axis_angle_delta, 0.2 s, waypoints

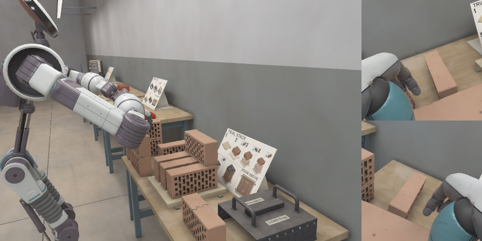R 551 13 291, -1 25 -97, 100 2 0, 52, tips 21 8 153, 21 108 155, 8 54 93. L 550 194 297, 1 -25 -97, -100 -1 0, 52, tips 21 -9 153, 22 -108 155, 8 -54 93. Base. Camera 52 -1560 752, 42 87 -25, 90 -44 -5

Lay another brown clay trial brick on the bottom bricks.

right position: -0.1 0.1 0.1; rotation: -0.58 -0.81 0.09 0.1; gripper: 5.2; thumb: 0.0 0.0 0.0; index: 0.0 0.0 0.0; middle: 0.0 0.1 0.0
left position: -0.1 0.2 0.1; rotation: -0.60 -0.78 0.19 0.1; gripper: 5.2; thumb: 0.1 0.0 0.0; index: 0.0 0.0 0.0; middle: 0.0 0.0 0.0
base: 0.0 0.0 0.0
